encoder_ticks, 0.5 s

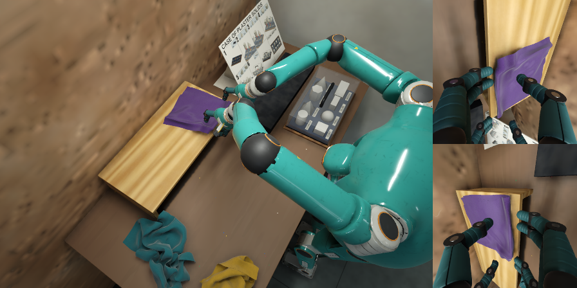R joints 90 43 -72 93 -124 75 72, 610 -71 182, 57 3 -82, -82 -1 -57, 40, tips 0 -29 145, 12 28 147, -12 28 146. L joints 124 35 -122 89 -98 43 88, 613 57 179, 56 -1 -83, 83 1 56, 40, tips 0 29 145, 12 -28 146, -12 -28 146. Torso joints 478. Base. Camera 217 570 1121, 31 -41 -86, -84 -55 -4
3075,2537,1226,3104,642,2902,2869,40,0,-29,145,12,28,147,-12,28,146,3463,2449,659,3063,932,2533,3051,40,0,29,145,12,-28,146,-12,-28,146,478,0,0,2048

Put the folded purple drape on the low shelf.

3097,2549,1245,3110,697,2937,2848,40,0,-29,146,12,29,147,-12,28,146,3486,2476,683,3074,1001,2564,2987,39,0,29,145,12,-29,146,-12,-27,146,478,0,0,2048
